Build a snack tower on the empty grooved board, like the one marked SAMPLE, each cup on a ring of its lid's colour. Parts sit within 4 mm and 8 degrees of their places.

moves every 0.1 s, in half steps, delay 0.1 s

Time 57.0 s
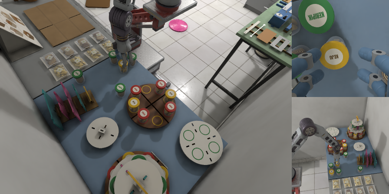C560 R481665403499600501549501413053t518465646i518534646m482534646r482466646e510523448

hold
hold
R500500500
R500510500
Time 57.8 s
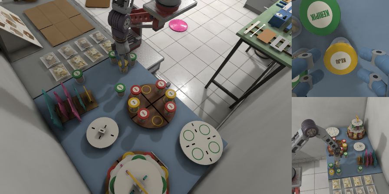C560 R480669404499600501547501412053t518465646i518534646m482534646r482466646e508526447

hold
R500502500
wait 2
Rt500503500i500497500m500497500r500503500
Rt500504500i500495500m500496500r500504500
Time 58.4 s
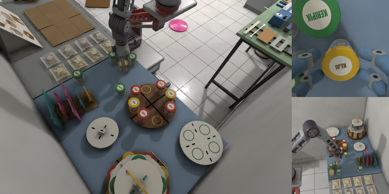C560 R480673404499600501547501412053t518465646i518534646m482534646r482466646e506528445

Rt500504500m500496500r500505500
Rt500504500i500495500m500496500r500504500
Rt500504500i500495500m500496500r500504500
Rt500499500i500500501m500500501r500500501
Rt500503500i500494499m500495499r500506499
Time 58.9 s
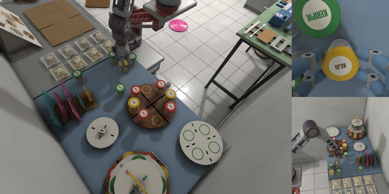C560 R480673404499600501547501412044t518470646i518530647m482530646r482470646e506528445

Rt500507498i500488497m500488497r500512497
Rt500511498i500484496m500484496r500516496
Rm500486497
R500490500t500509498i500486496
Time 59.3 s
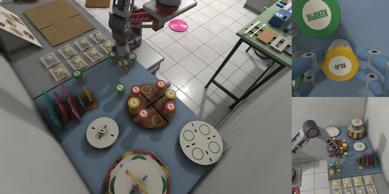C560 R480673404499600501547501412041t519471646i518528646m482528646r482471646e506528445

R500470500
R508450492
R520434478
R538436458
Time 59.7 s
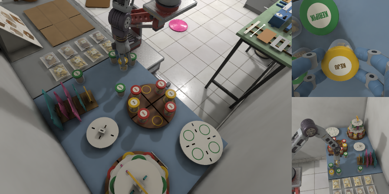C560 R481666403499600500547501412041t519471646i518528646m482528646r482471646e508525447

R552446442
R562460432
R566466430
R566470428
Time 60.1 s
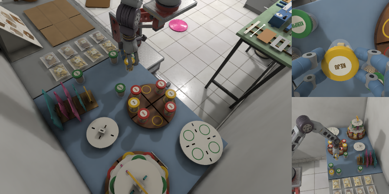C560 R492655391499600501547501412041t519471646i518528646m482528646r482471646e518520447

R566474426500502500500
R566476428
R566476430
R558478438
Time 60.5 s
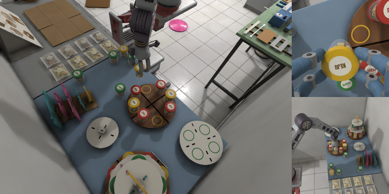C560 R506650376498600501546502411041t519471646i518528646m482528646r482471646e526521442

R548482448500500498500
R530488466
R514494484
hold
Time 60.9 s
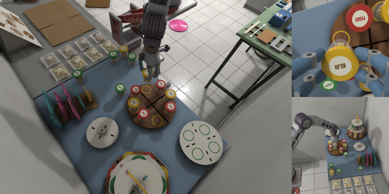C560 R514647367499600501546502411041t519471646i518528646m482528646r482471646e532524438

hold
hold
R500524500
R502548500
R502570500
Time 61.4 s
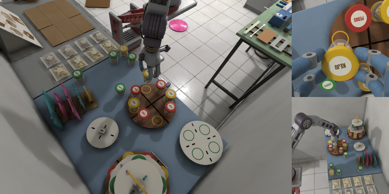C560 R514648367499600501546501411041t519471646i518528646m482528646r482471646e532525438

R500576500
R500570500
R500552502
R500534500
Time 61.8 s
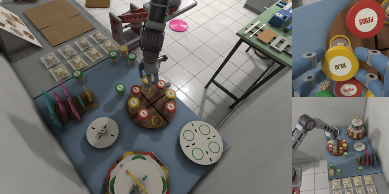C560 R515663367499600501546502411041t519471646i518528646m482528646r482471646e530532431

R500524500
hold
hold
R500502500
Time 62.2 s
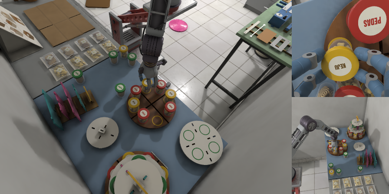C560 R515668367499600501546501411041t519471646i518528646m482528646r482471646e530535429

hold
Rt500507499i500490498m500490498r500511498
Rt500502499i500496499m500497499r500504499
Rt500499500i500501500m500501500r500499500
hold
Rt500499500i500501500r500499500
Rt500499500m500501500
Rt500497500i500503500m500503500r500497500
Rt500496500i500504500m500505500r500496500
Rt500497500m500504500
Ri500503500
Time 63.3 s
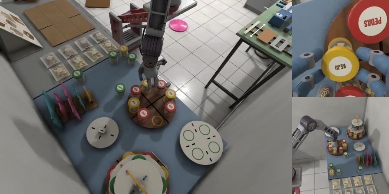C560 R515668367499600501546501411049t519467646i518532646m482532646r482467646e530535429

R500494500
R500472502
R496450508
R480446538
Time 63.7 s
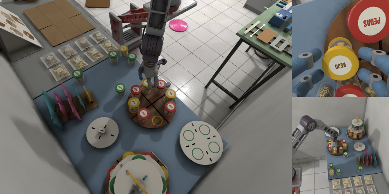C560 R515666367499600501546501411053t519466646i518534646m482535646r482466646e530534430

R462460570500498500500
R450482592
R448500598502498500500
R446510600502498500500
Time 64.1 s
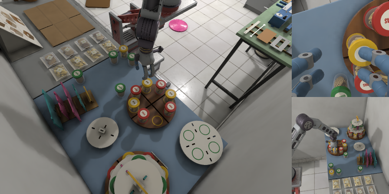C560 R508658379499600501547501412053t519466646i518535646m482535646r482465646e527524440

R446512600
R446514600500498502500
R446514600500496502500
R446514600
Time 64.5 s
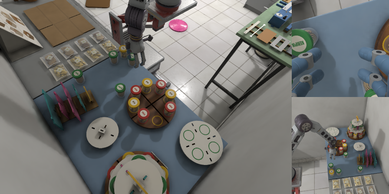C560 R497660400499600501548501412053t519466646i518535646m482535646r482465646e520518448

R446514600502498500500
R448514600502498500500
R448512596
R456510582500498500500
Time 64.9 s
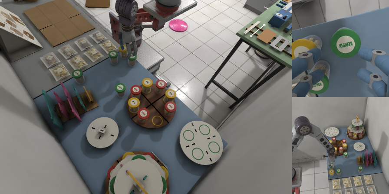C560 R486663421500600501550501413053t519466646i518535646m482535646r482465646e511516457

R466508564
R482506538502498502500
R492502514
hold
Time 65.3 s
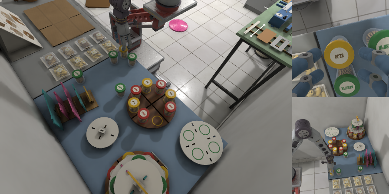C560 R479664434500600500551501414053t519466646i518535646m482535646r482465646e505515463

hold
R500518498
R500534498
R500542498
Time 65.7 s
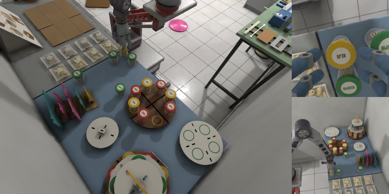C560 R479666434499600501551501414053t519466646i518535646m482535646r482465646e505516462

R500536500
R500524500
hold
hold
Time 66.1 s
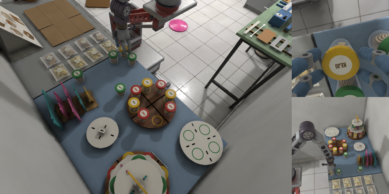C560 R479673434499600501551502414053t519466646i518535646m482535646r482465646e501521458

hold
Rt500503500i500497500m500497500r500503500
Rt500505500i500495500m500496500r500505500
Rm500496500
Rt500505500i500495500m500496500r500505500
Rt500504500i500495500m500496500r500505500
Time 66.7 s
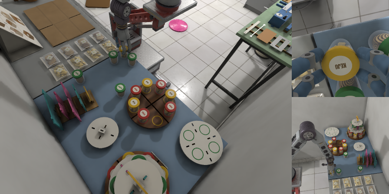C560 R479673434499600501551501414046t519470646i518531646m482532646r482469646e501521458

Rt500499500i500501500m500496500r500501500
Rt500503499i500495499r500504499
Rt500507498i500489497m500491498r500510497
Rt500512497i500484496m500486496r500516496
Rm500485496
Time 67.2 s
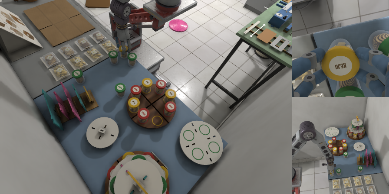C560 R479673434499600501551501414042t519471646i518530646m482529646r482472646e501521458

R500486500m500486497
R500464500
R502434494
R506412486
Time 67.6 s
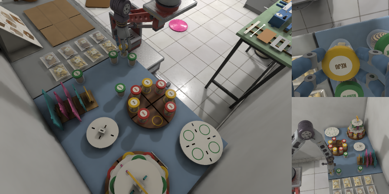C560 R479668434499600501551501414042t519472646i518529646m482529646r482472646e502518460

R516404468
R526414442500502498500
R536438418
R542462404
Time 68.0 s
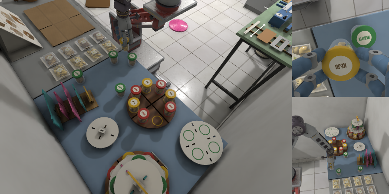C560 R483650425499600501550501414042t519472646i518529646m482529646r482472646e514508467

R544480398
R544490394
R546496394
R546496394498502500500
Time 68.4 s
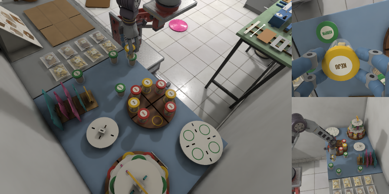C560 R492646404499600502550502414042t519472646i518529646m482529646r482472646e520510460

R546496394
R546496394
R546496394
R546496394
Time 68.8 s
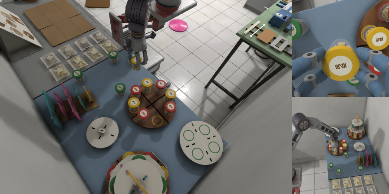C560 R501645382499600501550502413042t519472646i518529646m482529646r482472646e525517448

R546496394
R546496394500502500500
R544496394
R544496394
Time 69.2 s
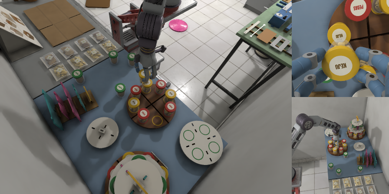C560 R511644360498600502549502413042t519472646i518529646m482529646r482472646e530526437

R546496394
R546496394498502498500
R546498396
R544502396
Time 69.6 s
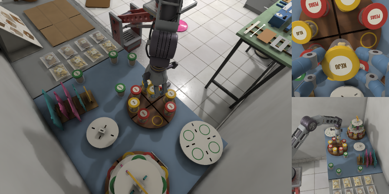C560 R520644338499600502548502412042t519472646i518529646m482529646r482472646e534540425

R540508408
R530518428
R520516454
R508512478
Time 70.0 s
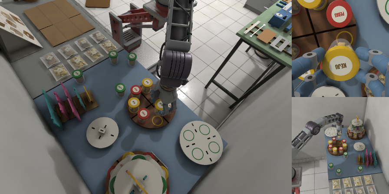C560 R527645323499600502548502412042t519472646i518529646m482529646r482472646e538562414

hold
hold
hold
R500522500
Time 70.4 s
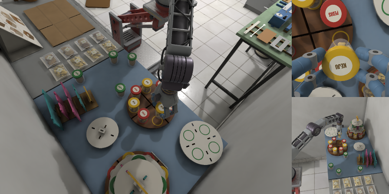C560 R528647320499600501548502412042t519472646i518529646m482529646r482472646e539567412

R500548500
R500572500
R500576498
R500570498
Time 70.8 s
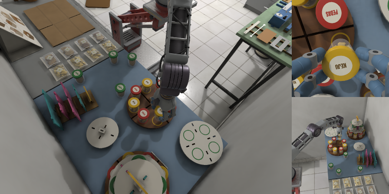C560 R528657320499600501548502412042t519472646i518529646m482529646r482472646e538570411

R500554500
R500534500
R500524500
hold
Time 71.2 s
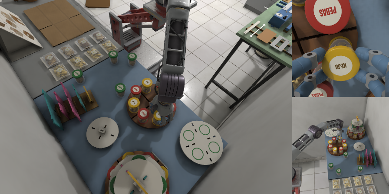C560 R528667320499600501548502412042t519472646i518529646m482529646r482472646e538577409

R500504500
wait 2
Rt499507499i501488498m501489498r501510498
Rt500502499i500496499m500496499r500503499
Rt500499500i500501500m500501500r500499500
hold
Ri500501500m500501500
Rt500499500r500499500
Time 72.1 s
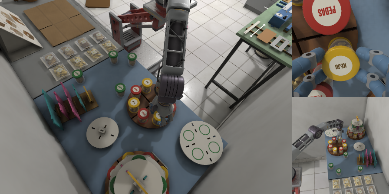C560 R528668320499600501548501412045t519470646i518531646m482531646r482471646e538578409

Rt500497500i500503500m500503500r500497500
Rt500495500i500504500m500504500r500495500
Rt500497500r500497500
Rt500498500i500501500r500497500
R500496500
R500480500
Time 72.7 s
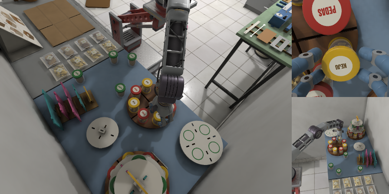C560 R528668320499600501548501412053t519466646i518535646m482534646r482467646e538578409

R500460502t499499500
R498444514
R498440530
R496450546
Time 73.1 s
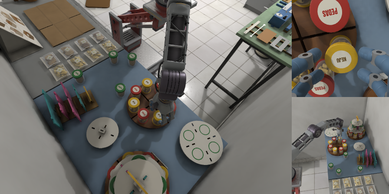C560 R528662321499600501548501412053t518465646i518535646m482535646r482466646e538572411

R496470552
R496488536
R500496514
hold
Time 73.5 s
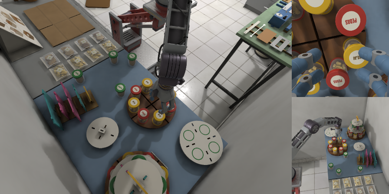C560 R527654330499600501548501412054t518465646i518535646m482535646r482466646e538555416

hold
hold
hold
B501500497
B504500488
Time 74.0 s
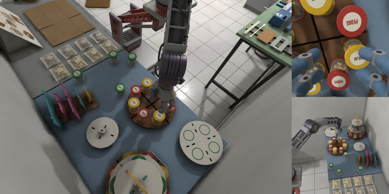C560 R527654330499600501548501412054t518465646i518535646m482535646r482466646e538555416

B509500475
B515500461
B520501449
B524502438
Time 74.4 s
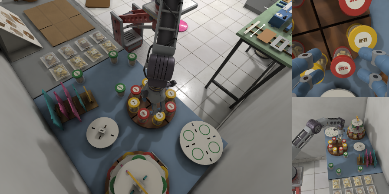C560 R515654327499600501542501409054t518465646i518535646m482535646r482466646e531555412

B527502430
B529504425
B530506422
R500498500 B529508421
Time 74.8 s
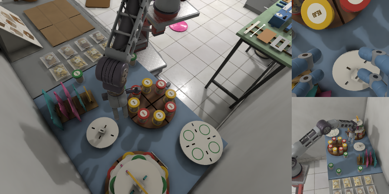C560 R477654322499600501524501403054t518465646i518535646m482535646r482466646e510555403

B528509422
B526510427
B524510433
B520510442
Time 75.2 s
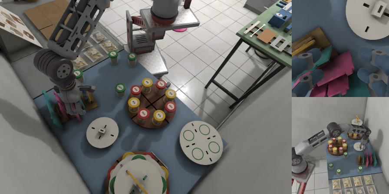C560 R436654327500600501502501400054t518465646i518535646m482535646r482466646e486555399

B515509453
B510507466
B506504479
hold
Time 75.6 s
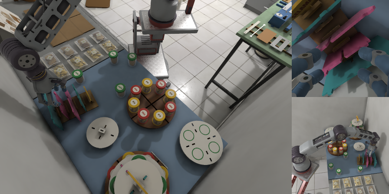C560 R412654336500600501488501401054t518465646i518535646m482535646r482466646e471555400

hold
hold
hold
hold
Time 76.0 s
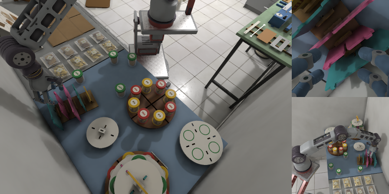C560 R409654337500600501486501401054t518465646i518535646m482535646r482466646e470555400

hold
R500498500e502500499
Re504500499
Re506502498
R500498503e506504498
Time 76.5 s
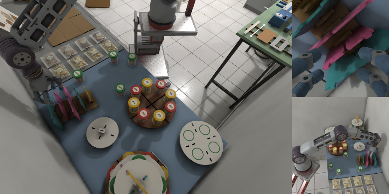C560 R409654337500600501486501401054t518465646i518535646m482535646r482466646e470555400

Re506506498
Re508508497
Re508510497
R500502500e508512497
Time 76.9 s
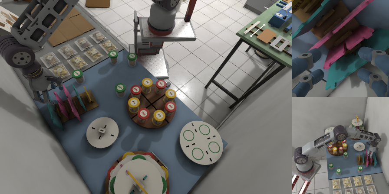C560 R409654337500600501486501401054t518465646i518535646m482535646r482466646e471556400

Re506512498
R500502500e506512498
Re504510499
hold
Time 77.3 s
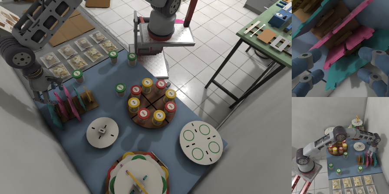C560 R409654337500600501486501401054t518465646i518535646m482535646r482466646e473559399

hold
hold
hold
R511504502500524500500t500501500i500499500m500499500r500501500
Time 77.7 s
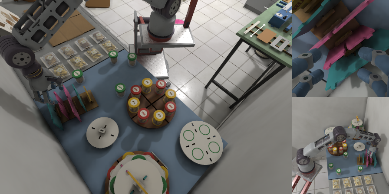C560 R409654337500600501486501401054t518465646i518535646m482535646r482466646e473559399

R520506503500548500500t500505500i500495500m500495500r500505500
R524504505500560500500t500508500i500492500m500492500r500508500
R522504506500562500500t500510500i500489500m500489500r500511500
R525506507500562500500t500511500i500488500m500489500r500511500
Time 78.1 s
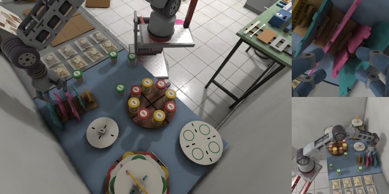C560 R413655338500600501455501411042t518471646i518529646m482529646r482471646e475557400

R525506507500562500500t500511500i500488500m500489500r500511500
R524504505500562500500t500501500i500498500m500498500r500502500
R522504503500558500500t500504499i500493498m500492498r500507498
R514504502500536500500t500502500i500498500m500498500r500501500
